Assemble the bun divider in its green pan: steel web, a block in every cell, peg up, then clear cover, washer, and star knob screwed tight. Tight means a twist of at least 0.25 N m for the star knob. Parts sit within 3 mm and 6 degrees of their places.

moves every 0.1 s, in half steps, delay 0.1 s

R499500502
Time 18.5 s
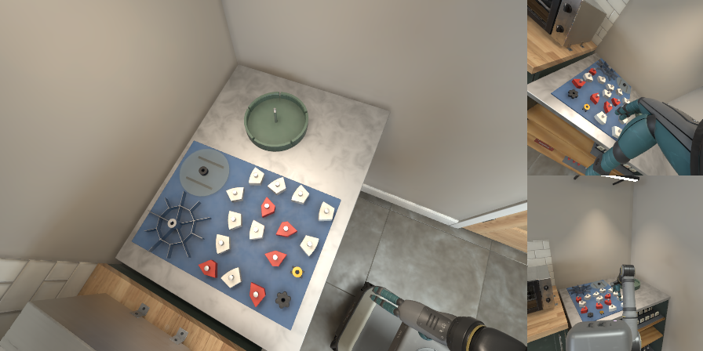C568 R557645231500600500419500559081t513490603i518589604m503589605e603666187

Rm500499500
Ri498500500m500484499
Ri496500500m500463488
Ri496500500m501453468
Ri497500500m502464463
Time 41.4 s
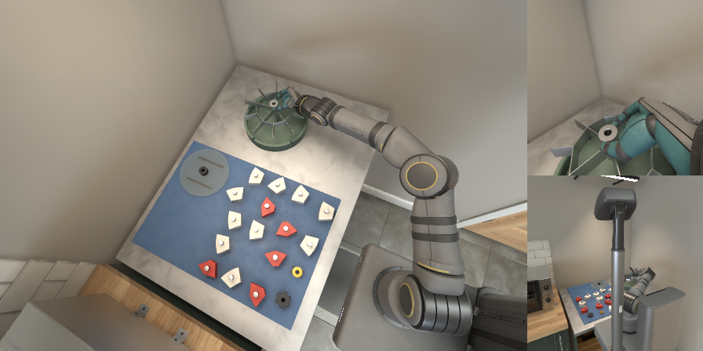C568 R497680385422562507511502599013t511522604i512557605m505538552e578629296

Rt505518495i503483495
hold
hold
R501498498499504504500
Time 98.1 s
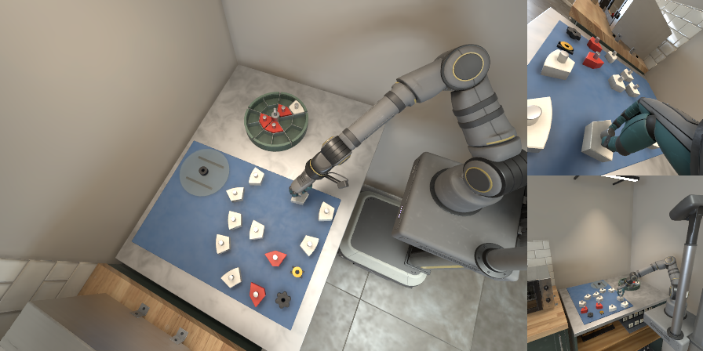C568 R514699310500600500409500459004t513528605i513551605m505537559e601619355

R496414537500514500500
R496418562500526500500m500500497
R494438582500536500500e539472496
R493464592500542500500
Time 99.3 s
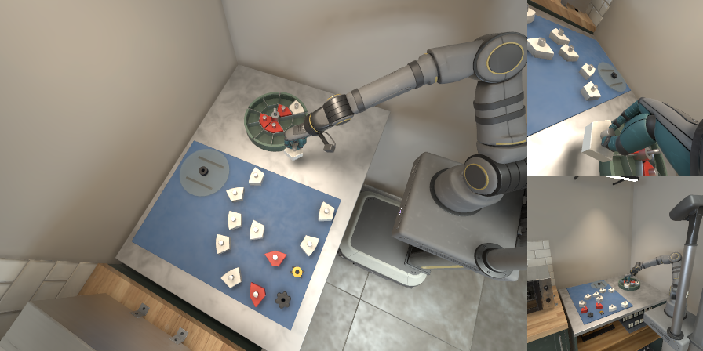C568 R511683346500600499401500517004t513528605i513551605m506537555e611609351

R492498601502548501500
R492498601502548501500
R492498601502548501500
R490498600500548500500e475520506
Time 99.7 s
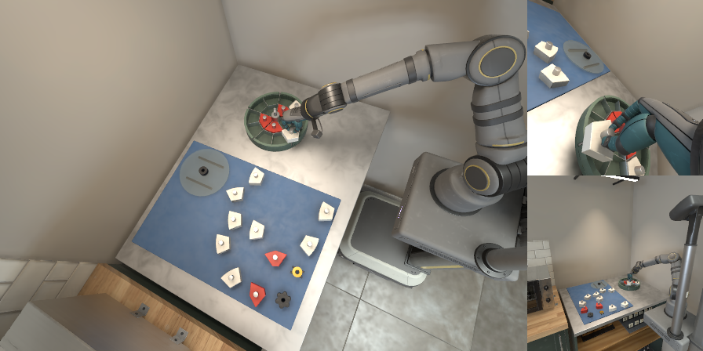C568 R510683363499600499410500543004t513528605i513551605m506537555e608609350

R492498601500548500500
R493498599500548500500
R493498599502546501500
R492500602502546501500
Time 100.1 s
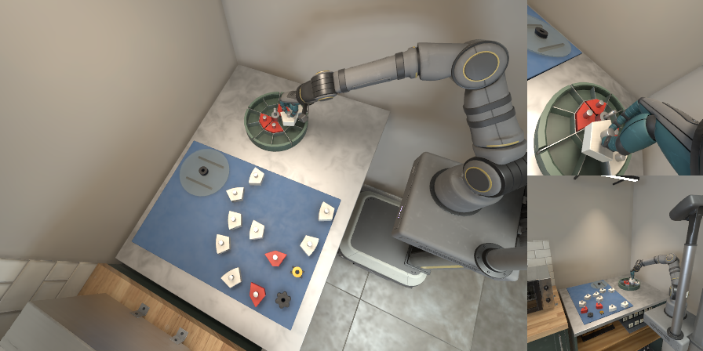C568 R508683379499600499425500566004t513528605i513551605m506537555e604612351

R489502610502544501500
R490508608500538500500
R492518596500526500500
R494524570
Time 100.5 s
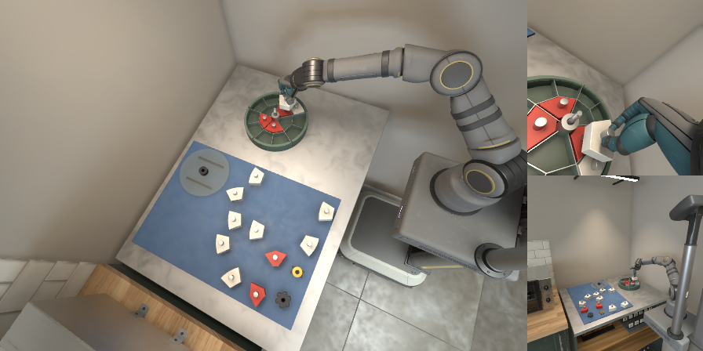C568 R507684397499600499443500582004t513528605i513551605m506537555e597620352

R498524539503506499500
R499520516
R501516503502500501500
R500512500
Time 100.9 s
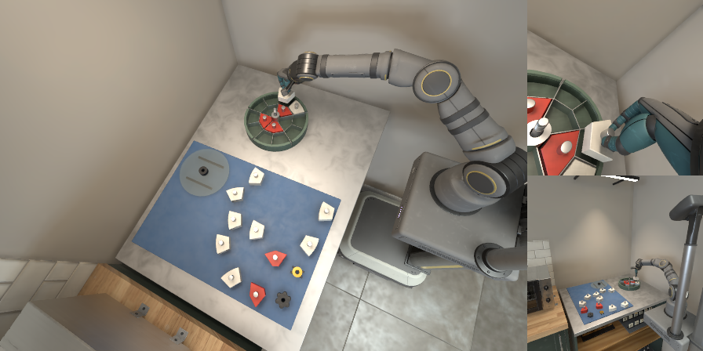C568 R506688405500600499449500586004t513528605i513551605m506537555e593627353

hold
R500504500
hold
hold
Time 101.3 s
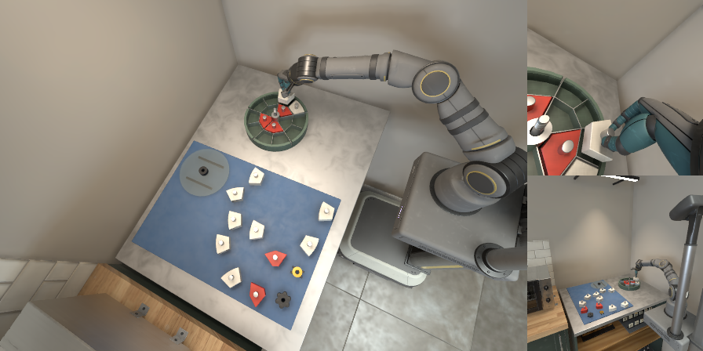C568 R506689406499600500448500586004t513528605i513551605m506537555e593627353

hold
hold
R502502501500502500500
R504504499500504500500
R504508499
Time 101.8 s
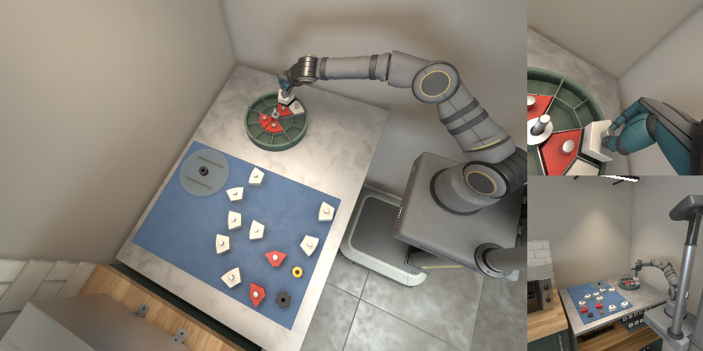C568 R506690405499600500449500586004t513528605i513551605m506537555e593627353

R503510499e504506506
R502512501
R500514500
R500514500
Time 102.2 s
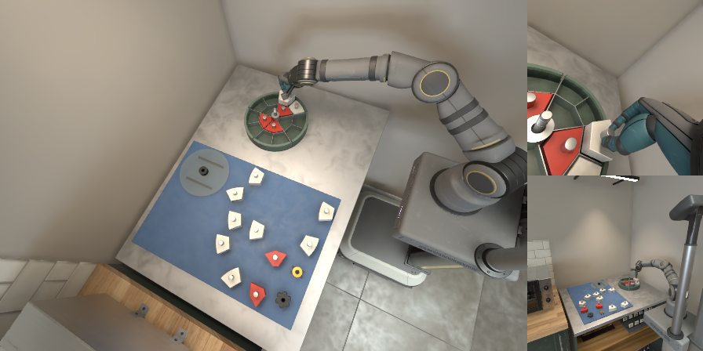C568 R506692405499600500450500587004t513528605i513551605m506537555e593628354

R500512500
R502514501
R500514500
R500514500
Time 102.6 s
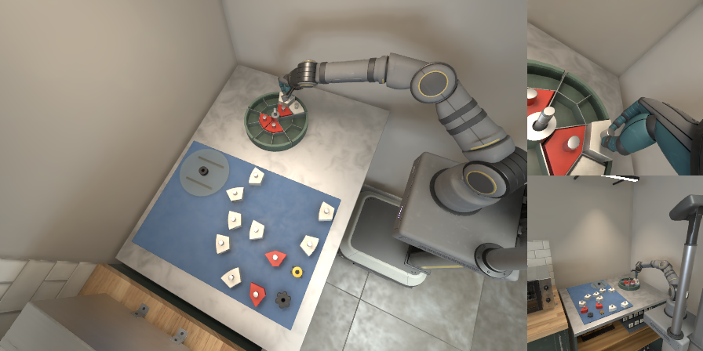C568 R506694405499600500450500586004t513528605i513551605m506537555e593629354

R500514500
R502514501
R502512501
R500508500
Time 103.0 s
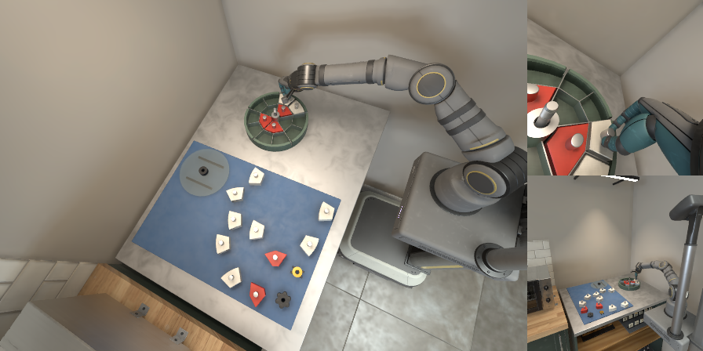C568 R506697405499600500450500587004t513528605i513551605m506537555e592630354

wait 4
Rt500506498i501495499
R500498500t500502500i500498500
R500496500t500499500i500501500
R501490498t500498500
R503474490t500498500i500502500
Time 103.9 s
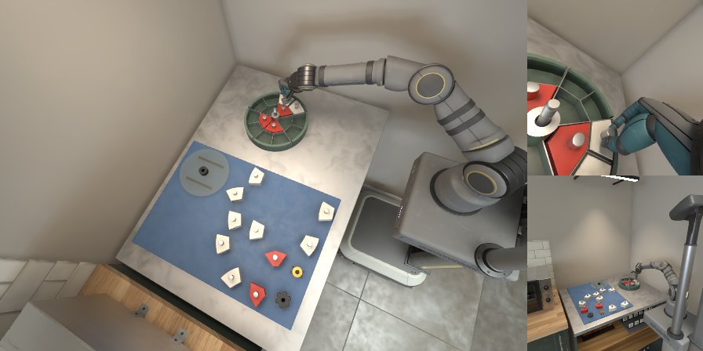C568 R506697405499600500450500587005t513527605i513552606m506537555e592630354

R507456477499500502500t500498500i500502500
R515454442496494505500t501494500i500506500m500500501
R527462406495486509500t500493499i500507499m500501503
R534478383489474513500t500495500i500504500m500500504e570414485
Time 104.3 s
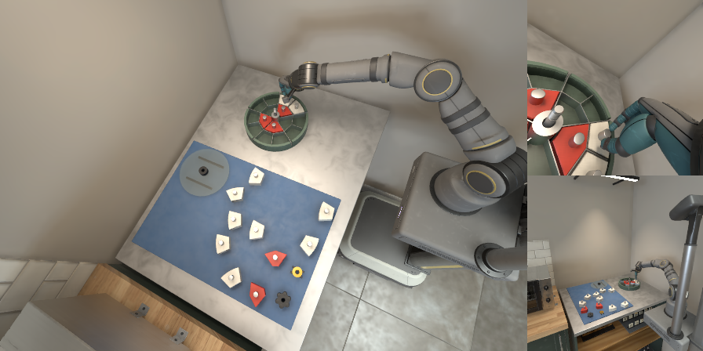C568 R507692402498600499449499586009t513524605i513555606m506537555e594625354

R539490376486466518500t500498500m500500505e575426489
R537496380481462519500m500499504e576442493
R535498381479460520500m500500502e570456493
R532498382479458518500m500500502e566468498
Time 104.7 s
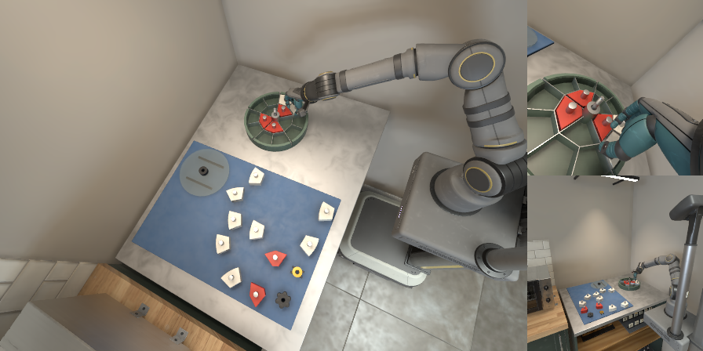C568 R512689383490599493436499577016t513519605i513559606m506537560e606612351

R532500382477458518500e563482506
R532498384477458518500e564498517
R532500384474458517500
R530500383474458515500
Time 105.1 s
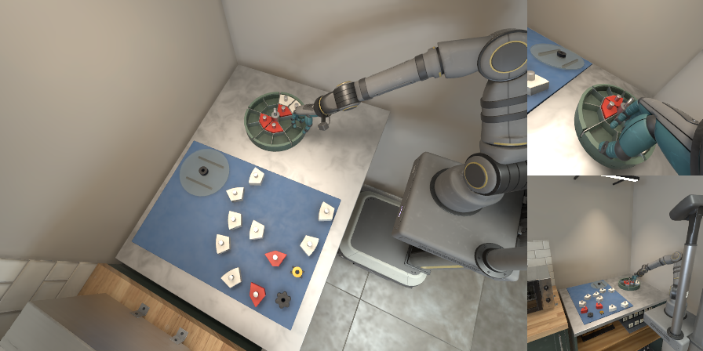C568 R517689363483596478420500560016t513520605i513559606m506537562e616607351

R530498383472458514500
R527496385473458512500
R527496385473458512500
R527496385472458510500
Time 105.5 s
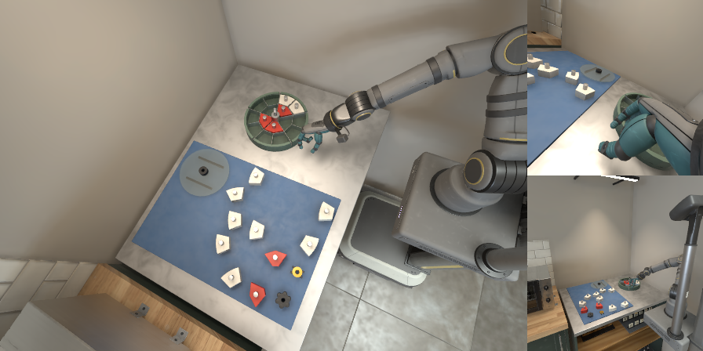C568 R523689343483590461408500540016t513520605i513559606m506537562e626613357

R527498385470458509500e529602554
R527498385470458507500e515610549
R527498385471460505500
R529498379472462503500
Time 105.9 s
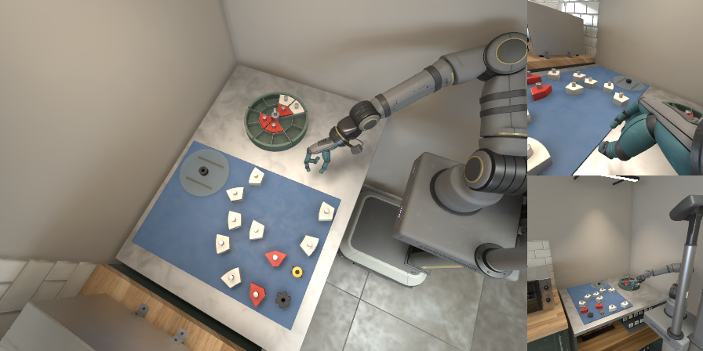C568 R527689324490582444402500518016t513520605i513559606m506537562e631627366

R501500504500500500500
R501498498
hold
hold
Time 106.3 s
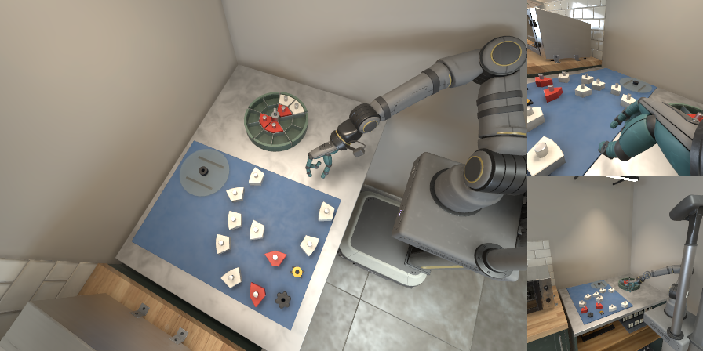C568 R528689322491581443401500515016t513520605i513559606m506537562e631629367

hold
B501501500
B505510501
B512523501
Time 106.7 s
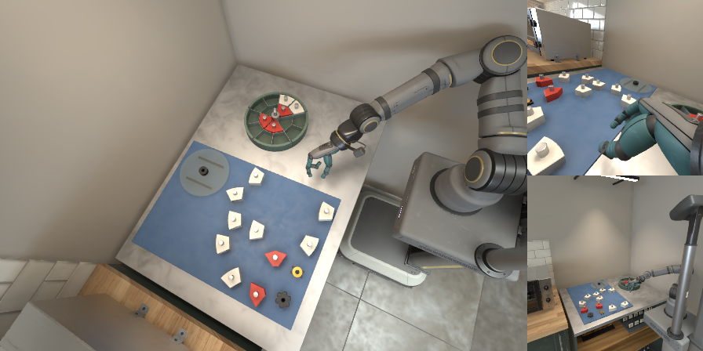C568 R528688321491581443401500515016t513520605i513559606m506537562e630629366

B518535502
B521539502
B518535502
B511522501
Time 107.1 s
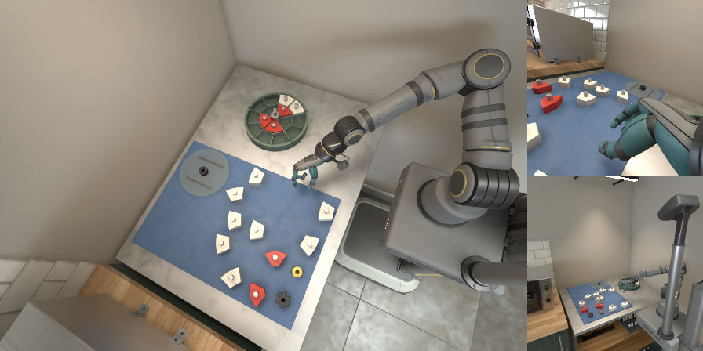C568 R515688311491581443401500515016t513520605i513559606m506537562e619629358

hold
hold
hold
hold
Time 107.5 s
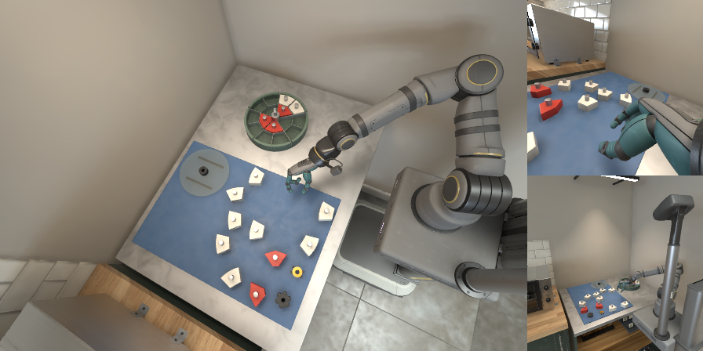C568 R512688309491581442401500515016t513520605i513559606m506537562e614629354

hold
hold
hold
R506480496
R518464491500498500500
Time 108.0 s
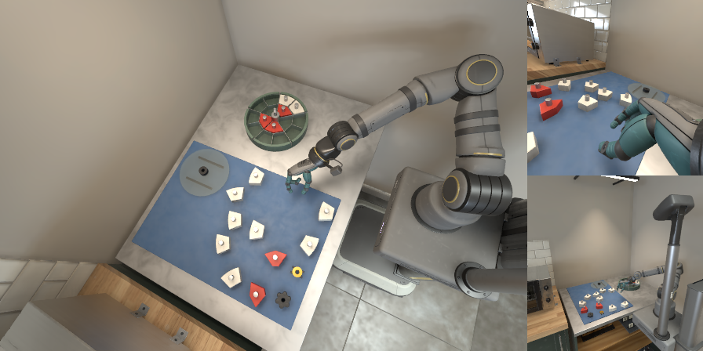C568 R512688309491581443401500515016t513520605i513559606m506537562e614629354

R544468475500486500500
R570486460500472500500
R586508448498460499500
R591520446498456499500
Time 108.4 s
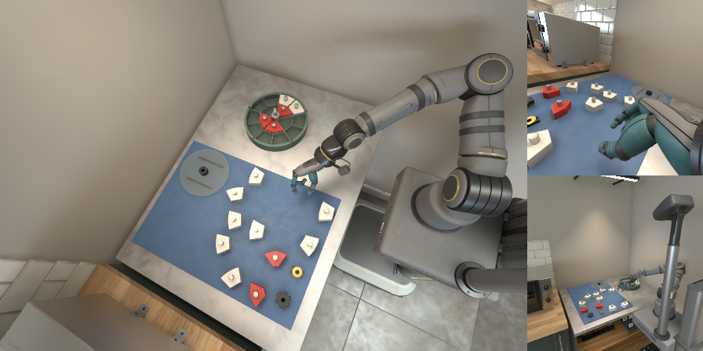C568 R518684306495582442400500509016t513520605i513559606m506537562e619629354

R581530453498462499500e539566511
R565534462498472499500
R540532475498484499500
R519528487
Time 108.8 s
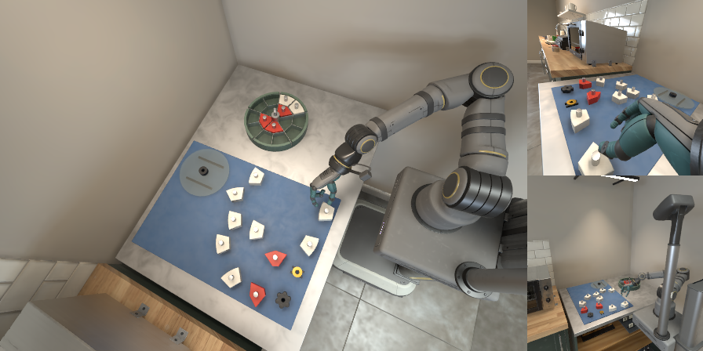C568 R532688298507581442401500488016t513520605i513559606m506537562e627639356

R506522496
R500516500
R499510502
R499506502
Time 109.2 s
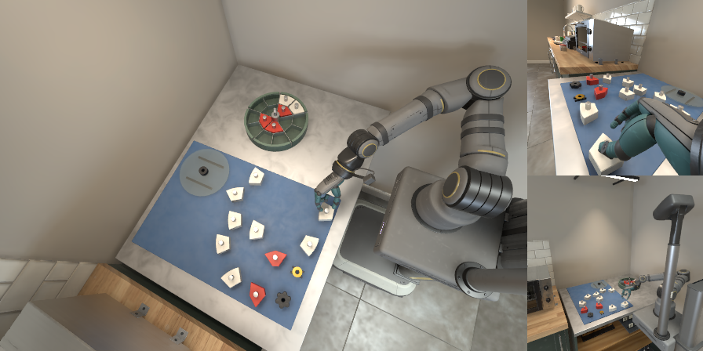C568 R534692296509581442401500485016t513520605i513559606m506537562e628641356

R500504500
hold
hold
hold
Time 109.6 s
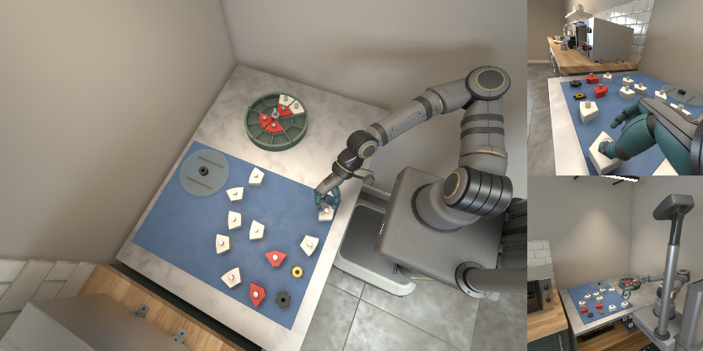C568 R534693296509581442401500485016t513520605i513559606m506537562e627641356

R498518499
R498534499t500504500i500496500
R498542499t500506500i500494500
R500536500t500506500i500494500
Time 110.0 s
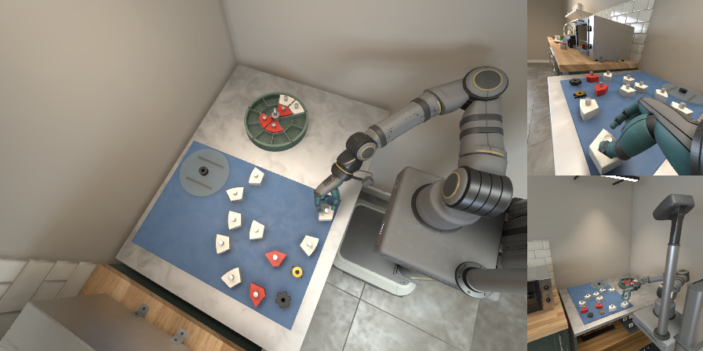C568 R534696296509581442401500485013t513521605i513557606m506537562e627642357

R500524500t500505500i500494500
Rt500505500i501493500
Rt500506500i501493500
Rt500503499i501496499
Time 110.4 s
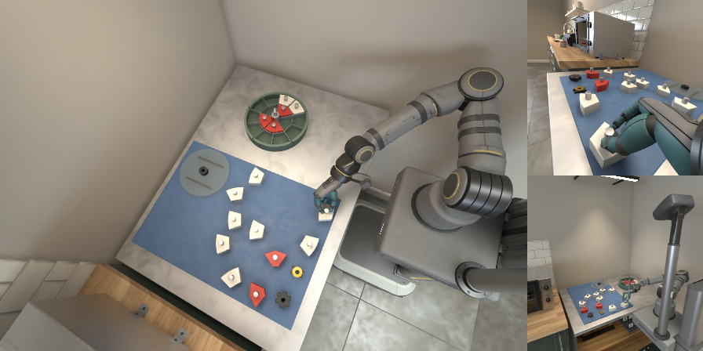C568 R534700296509581442401500485005t513526605i513551606m506537562e626643357

Rt500507497i501493497m500500499
Rm500500497
Rt500509497i501491497
Rt500509498m500500497
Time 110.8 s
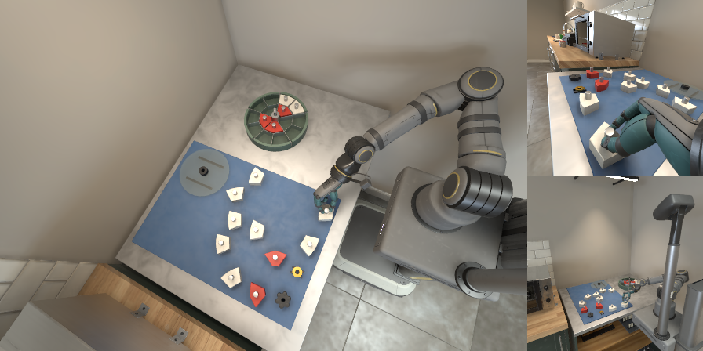C568 R534700296509581442401500485004t513527604i514550606m506537560e626643357

Rm500500497
hold
R497500501
Rm500500498
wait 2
R499474502
R496448507
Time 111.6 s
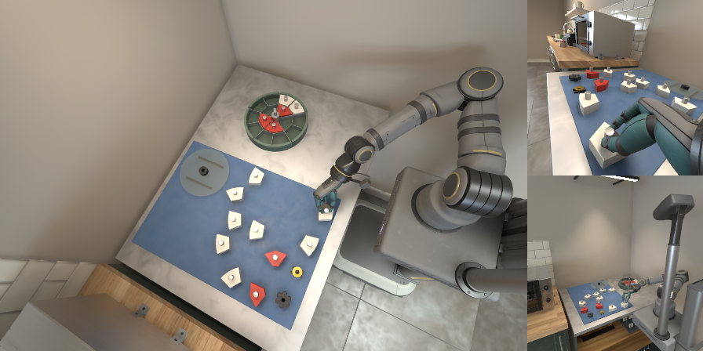C568 R534700296509581442401500485004t513527605i513550606m506537555e625643357

R487426534500504500500e521492494
R476422566500510500500e521500494
R466434598500520500500e523504495
R459450617500528500500e514504496
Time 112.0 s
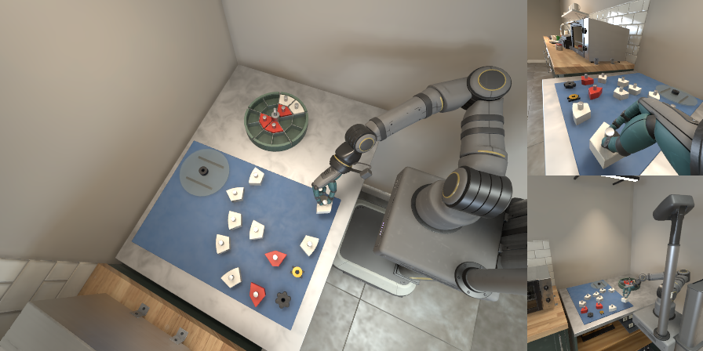C568 R532689302507581442401500488004t512527605i513550606m506537555e628641356

R456464627500534500500e509500497
R455472630500538500500e503492497
R454476632500538500500t502509498m500500499
R454478632500540500500
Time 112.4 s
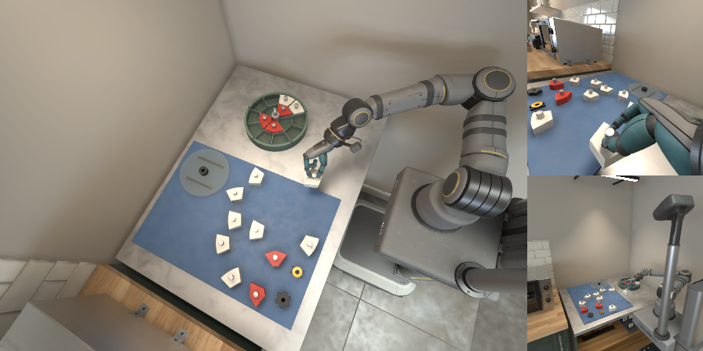C568 R524683322496581441400500507004t512527605i513550606m506537555e630641356

R452478632500540500500
R452476632502540501500
R452476632502540501500
R452476632502540501500
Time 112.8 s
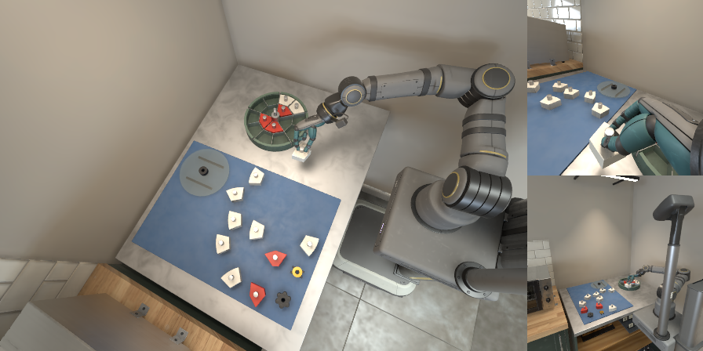C568 R516680344484581443404501528004t513527605i513550606m506537555e628639356

R453478630502542501500e461488504
R453478630500542500500
R453478630502542501500
R453476630502540501500
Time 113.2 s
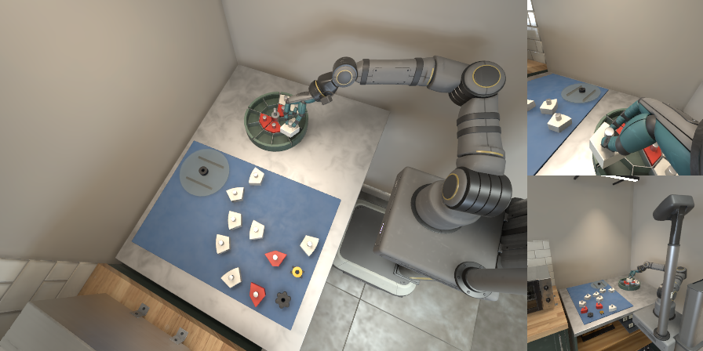C568 R508676366471581448413501549004t513527605i513550606m506537555e622637356

R453476630502540501500
R453478630502540501500
R453482630502542501500
R452494627502540501500
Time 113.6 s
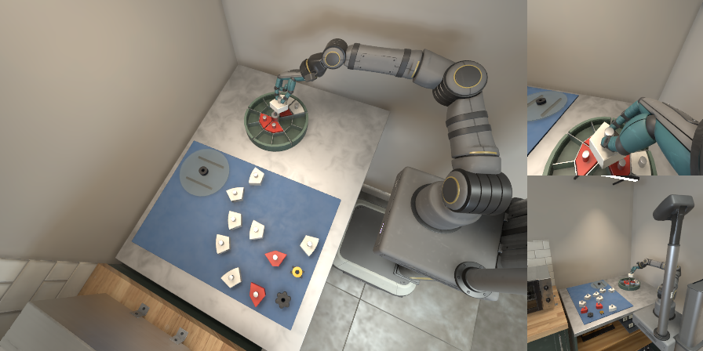C568 R500672387461581456426501567004t513527605i513550606m506537555e611635357

R456526614502536501500
R463560593502530501500
R476584560502520501500
R488586530502512501500
